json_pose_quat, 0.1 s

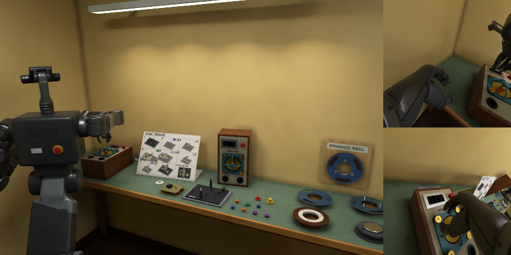R 558 -125 197, 1 0 -100, 26 -97 1, 32, tips 15 23 124, 24 70 125, 7 70 125, -10 40 66, -21 40 59. L 404 131 222, 25 -66 -71, -94 -35 0, 29, tips 15 -25 124, 24 -68 125, 6 -69 126, -10 -40 66, -21 -39 60. Base. Camera -1505 -610 836, 96 -7 -26, -8 -100 -2
{"right": {"position": [0.558, -0.125, 0.197], "rotation": [0.002, 0.991, 0.132, 0.004], "gripper": 0.032, "thumb": [0.015, 0.023, 0.124], "index": [0.024, 0.070, 0.125], "middle": [0.007, 0.070, 0.125], "ring": [-0.010, 0.040, 0.066], "little": [-0.021, 0.040, 0.059]}, "left": {"position": [0.404, 0.131, 0.222], "rotation": [0.219, 0.758, -0.528, 0.314], "gripper": 0.029, "thumb": [0.015, -0.025, 0.124], "index": [0.024, -0.068, 0.125], "middle": [0.006, -0.069, 0.126], "ring": [-0.010, -0.040, 0.066], "little": [-0.021, -0.039, 0.060]}, "base": [0.000, 0.000, 0.000]}

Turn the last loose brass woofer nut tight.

{"right": {"position": [0.558, -0.125, 0.201], "rotation": [0.002, 0.991, 0.132, 0.002], "thumb": [0.014, 0.024, 0.124], "little": [-0.022, 0.040, 0.058]}, "left": {"position": [0.404, 0.131, 0.221], "thumb": [0.015, -0.024, 0.124]}}
